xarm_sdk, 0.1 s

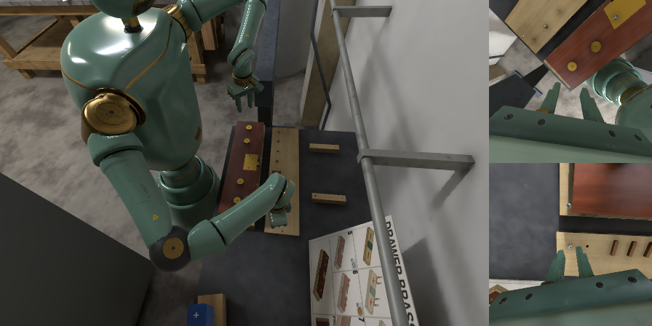R 465 -270 59, 0 0 -100, -29 96 0, 22. L 316 138 182, 0 0 -100, -79 -61 0, 38. Base. Camera 451 -567 811, -13 56 -82, 99 14 -6
right.set_servo_cartesian([464.9, -269.6, 58.9, 179.8, -0.1, -163.2])
right.set_gripper_position(169)
left.set_servo_cartesian([315.5, 138.2, 182.5, -179.9, 0.1, -52.5])
left.set_gripper_position(297)
base.move(0.0, 0.0, 0.0)

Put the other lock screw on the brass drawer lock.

right.set_servo_cartesian([465.8, -270.9, 33.8, 179.9, 0.1, -163.2])
left.set_servo_cartesian([315.9, 138.2, 182.4, -179.9, 0.1, -52.5])
